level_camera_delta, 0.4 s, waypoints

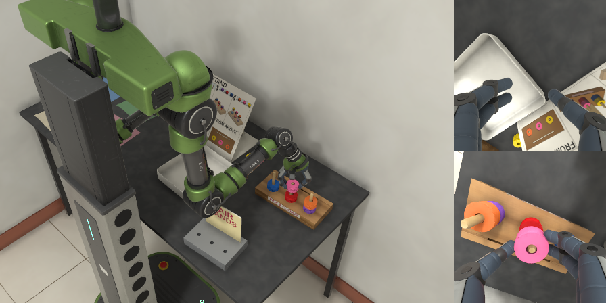R 242 1317 1211, 0 100 0, -98 0 20, 38, tips 0 -27 145, 12 27 146, -12 28 147. L -214 1269 1471, 0 100 0, -1 0 100, 50, tips 0 34 145, 12 -33 146, -12 -33 146. Base. Camera 2214, 0 69 73, 100 0 0

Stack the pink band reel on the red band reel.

R500532500501500499485t500510497i500492498m500490498 L500500500500500500499t500500500i500500500m500500500 B500500500
